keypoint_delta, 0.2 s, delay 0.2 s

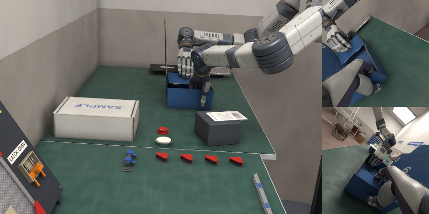R 145 453 1710, 0 94 -34, 2 -34 -94, 50, tips 15 15 125, 21 79 125, 4 81 125, -12 79 122, -28 80 109. L 185 497 1488, -1 99 -10, -6 -10 -99, 9, tips 16 -31 125, 21 -53 126, 4 -56 125, -12 -56 121, -27 -52 109. Camera 520, 2 33 94, 100 -5 0

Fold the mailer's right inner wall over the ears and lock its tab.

R500519474499493558497534575t501512499i500493500m500498500r500493500l500494500 L500500500500502509499500492t500496500i500503499m500500500r500499500l500499500
